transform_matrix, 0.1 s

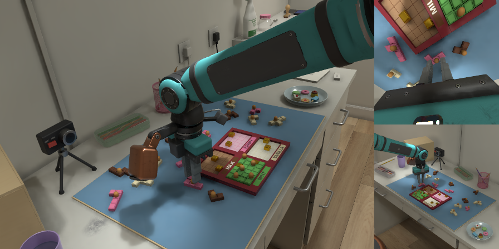R 662 -7 44, 0 0 -100, -97 23 0, 20. Camera 261 430 527, 59 -64 -50, -77 -64 -9
matrix: -0.232 -0.973 -0.001 0.662 -0.973 0.232 0.002 -0.007 -0.002 0.001 -1.000 0.044; gripper: 0.020

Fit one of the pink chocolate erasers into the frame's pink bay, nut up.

matrix: -0.232 -0.973 0.000 0.662 -0.973 0.232 0.002 -0.007 -0.002 0.001 -1.000 0.033
